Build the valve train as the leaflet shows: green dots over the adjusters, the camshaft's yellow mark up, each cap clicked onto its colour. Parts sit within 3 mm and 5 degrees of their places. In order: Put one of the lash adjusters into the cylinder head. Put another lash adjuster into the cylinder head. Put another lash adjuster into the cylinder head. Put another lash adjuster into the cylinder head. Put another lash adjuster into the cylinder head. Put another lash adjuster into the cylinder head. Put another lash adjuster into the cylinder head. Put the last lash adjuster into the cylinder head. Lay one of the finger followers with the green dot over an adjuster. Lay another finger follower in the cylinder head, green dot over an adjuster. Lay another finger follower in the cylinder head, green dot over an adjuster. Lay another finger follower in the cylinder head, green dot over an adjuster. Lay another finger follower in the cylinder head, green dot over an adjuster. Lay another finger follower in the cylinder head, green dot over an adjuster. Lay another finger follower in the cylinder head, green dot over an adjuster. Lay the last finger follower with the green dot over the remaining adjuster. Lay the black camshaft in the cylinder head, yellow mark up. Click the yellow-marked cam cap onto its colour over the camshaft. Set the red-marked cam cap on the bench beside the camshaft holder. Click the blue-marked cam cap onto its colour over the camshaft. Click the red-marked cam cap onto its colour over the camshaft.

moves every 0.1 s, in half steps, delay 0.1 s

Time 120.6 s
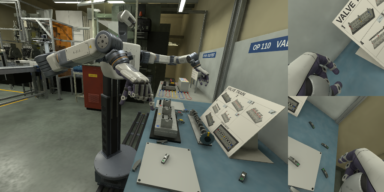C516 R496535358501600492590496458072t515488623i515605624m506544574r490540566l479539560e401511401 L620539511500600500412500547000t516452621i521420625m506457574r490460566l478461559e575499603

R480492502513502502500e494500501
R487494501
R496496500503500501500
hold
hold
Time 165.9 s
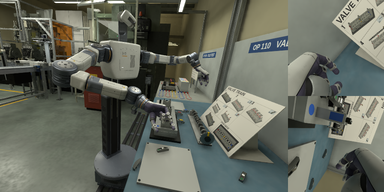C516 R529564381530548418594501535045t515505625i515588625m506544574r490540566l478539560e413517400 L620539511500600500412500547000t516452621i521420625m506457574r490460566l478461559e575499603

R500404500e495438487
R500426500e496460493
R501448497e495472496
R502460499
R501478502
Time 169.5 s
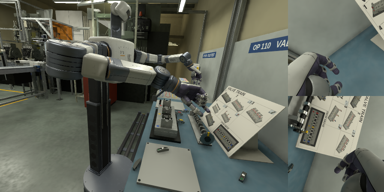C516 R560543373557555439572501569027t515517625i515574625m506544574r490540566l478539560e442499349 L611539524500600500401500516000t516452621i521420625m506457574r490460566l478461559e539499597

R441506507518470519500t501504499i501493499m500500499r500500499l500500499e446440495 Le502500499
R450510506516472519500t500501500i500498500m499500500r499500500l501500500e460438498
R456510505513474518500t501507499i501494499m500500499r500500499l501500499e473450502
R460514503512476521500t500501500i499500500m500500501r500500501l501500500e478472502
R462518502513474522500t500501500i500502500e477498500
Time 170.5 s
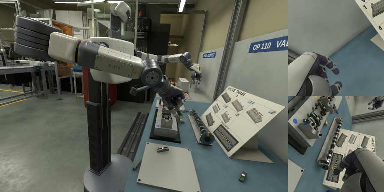C516 R537553377550585482531502595020t515522624i515571625m506543574r490540567l479539560e432492348 L610539524500600500401500516000t516452621i521420625m506457574r490460566l478461559e539499597

R473562505507454540500
R479566503504454542500
R483572503501456541500e596510513
R488576503497458539500
R492578502495460535500
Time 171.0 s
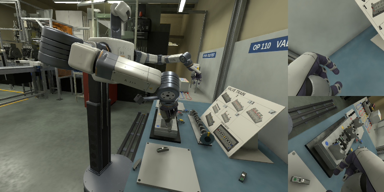C516 R530569379523597501493501600020t515522624i515571625m506543574r490540567l479539560e451496350 L610539524500600500401500516000t516452621i521420625m506457574r490460566l478461559e539499597

R495578503493464532500
R499566503494472525500
R501552502494482517500
R500536500496490509500
R499522498
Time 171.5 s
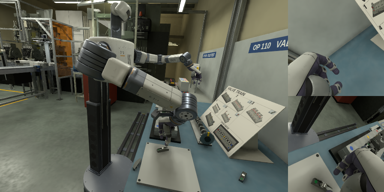C516 R529585379501600500469500595020t515522624i515571625m506543574r490540567l479539560e467503356 L611539524500600500401500516000t516452621i521420625m506457574r490460566l478461559e539499597

R499510498498498501500
hold
hold
R501500502
hold
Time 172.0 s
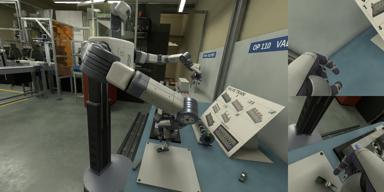C516 R529587379500600499468501595020t515522624i515571625m506543574r490540567l479539560e468504357 L610539524500600500401500516000t516452621i521420625m506457574r490460566l478461559e539499597

R500502500t500505500i500496500
R500512500500498500500e509500504
R501524502501496502500t500505500
R502528503t500504500i500496500
R501528502t500504500
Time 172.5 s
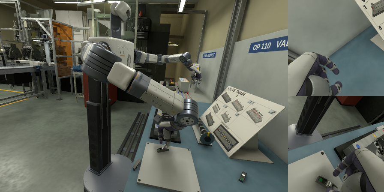C516 R529589379500600499467501594014t515527624i516568625m506543574r490540567l479539560e469504357 L610539524500600500401500516000t516452621i521420625m506457574r490460566l478461559e539499597

R502520499t500504500i500496500
R500514500t500504500i500496500
Rt500504500i500496500
Rt500504500i500496500
Rt499504500i500496500
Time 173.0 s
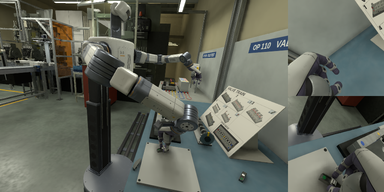C516 R529593379500600499466500594004t515533624i516562625m506543574r490540567l479539560e470507359 L610539524500600500401500516000t516452621i521420625m506457574r490460566l478461559e539499597

Rt499504500i500495500
R499500498t500502499i500498499r500500499
Rt501506498i501494498m500500498r500500498l500500498
R500494500t502511496i502490496m500500497r500500497l500500497
R500482500t501511496m500500497r500500497l501500497
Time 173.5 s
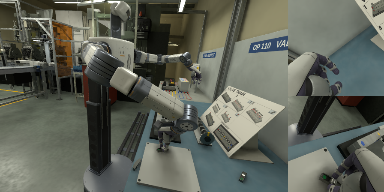C516 R529593379500600499466500594001t515535624i516559625m506544573r490540565l479539559e470507358 L610539524500600500401500516000t516452621i521420625m506457574r490460566l478461559e539499597

R501462502500502500500t501511496i502489496m500500497r500500497l501501497
R502444503500506500500m500500497r500500497e487466489
R504424514500510500500t501511497m500500497r500500497l500500498e483454487
R505408527500516500500m500500497r500500497l500500498
R509400555500520500500
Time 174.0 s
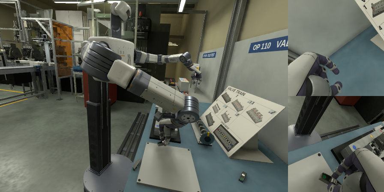C516 R529581381500600499470501596001t515536624i516559625m506544569r490540561l479540555e467499356 L610539524500600500401500516000t516452621i521420625m506457574r490460566l478461559e539499597

R516398583500526500500m500500497r500501497l500501498e484450493
R523414610500528500500e500456500
R526436626502530499500m500500497l500501498e516462507 Le502502499
R528462639503532501500m500500497r500501499e530474515
R529480643503532501500e544478523
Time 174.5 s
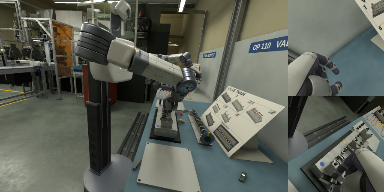C516 R533562400500600499489501599001t515536624i516559625m507544565r490541557l479541552e466490355 L610539524500600500401500516000t516452621i521420625m506457574r490460566l478461559e539498597

R528496639502530499500e555482530
R527514633502526499500m500501499r499501499e561484536
R522538608502522499500
R517556576502516499500
R510560541501510497500
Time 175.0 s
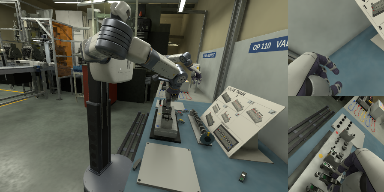C516 R540564434499600500514500599001t515536624i516559625m507545562r490542556l478541551e481487364 L610539524500600500401500516000t516452621i521420625m506457574r490460566l478461559e539499597

R504550514501506497500
R501530502
R499516498
R500506500
hold
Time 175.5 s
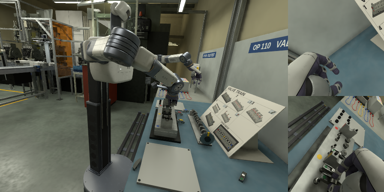C516 R541572437500600500517500598001t515536624i516559625m507545562r490542556l478541551e482491365 L610539524500600500401500516000t516452621i521420625m506457574r490460566l478461559e539499597

hold
hold
R499506498501504502500
R499512498499508503500
R500516500
